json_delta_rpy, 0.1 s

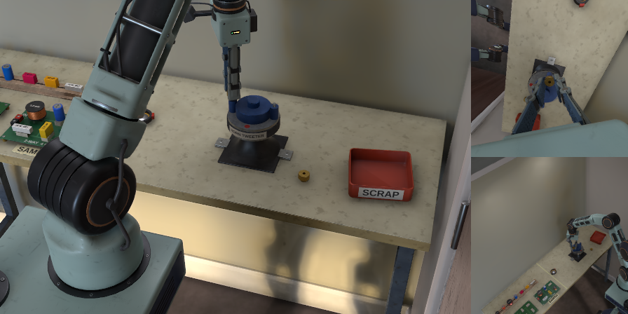R 567 -32 164, 0 0 -100, 86 50 0, 23. Base. Camera -527 -402 944, 72 24 -64, 30 -95 -2

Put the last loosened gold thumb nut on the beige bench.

{"arm": {"position": {"x": 0.3, "y": 0.2, "z": 0.0}, "rotation": {"roll": 0.1, "pitch": -0.1, "yaw": 12.6}, "grip": 0.11}}
